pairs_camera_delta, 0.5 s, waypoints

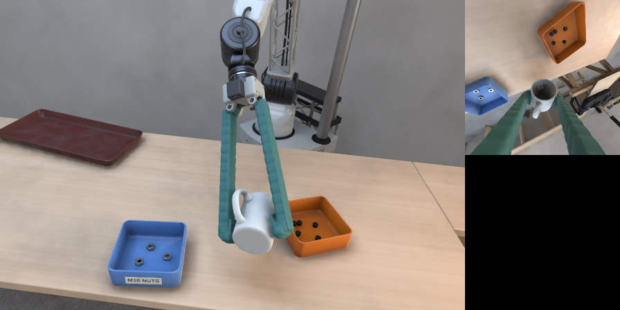R 42 140 656, 6 95 -30, 88 -20 -44, 80. Camera 602, 7 -84 -54

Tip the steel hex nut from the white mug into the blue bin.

position x=-39 y=+5 z=-17 rotation rx=+3.6 ry=-19.2 rz=+7.9 grip=-9
